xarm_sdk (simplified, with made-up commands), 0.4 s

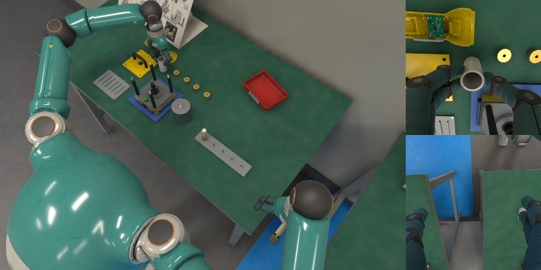R 322 -427 204, 1 1 -100, 0 100 1, 126, tips 0 -75 146, 12 74 147, -12 74 147. L 589 286 64, 0 0 -100, -3 -100 0, 22, tips 0 20 145, 12 -20 147, -12 -19 146. Base. Camera 97 -376 968, 33 31 -89, 65 -76 -2
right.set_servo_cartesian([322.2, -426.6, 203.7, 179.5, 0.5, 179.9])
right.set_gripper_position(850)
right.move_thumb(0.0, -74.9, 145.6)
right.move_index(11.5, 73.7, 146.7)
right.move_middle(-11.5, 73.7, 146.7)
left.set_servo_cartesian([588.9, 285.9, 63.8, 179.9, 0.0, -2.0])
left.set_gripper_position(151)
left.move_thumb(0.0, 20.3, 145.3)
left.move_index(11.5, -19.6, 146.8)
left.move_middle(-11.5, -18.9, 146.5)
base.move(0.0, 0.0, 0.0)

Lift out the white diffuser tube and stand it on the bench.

right.set_servo_cartesian([322.0, -426.8, 203.4, 179.5, 0.5, 179.9])
right.move_index(11.5, 73.6, 146.8)
left.set_servo_cartesian([588.8, 285.9, 61.6, 179.9, -0.1, -2.0])
left.set_gripper_position(47)
left.move_thumb(0.0, 9.8, 142.0)
left.move_index(11.5, -10.6, 144.3)
left.move_middle(-11.5, -11.5, 144.3)
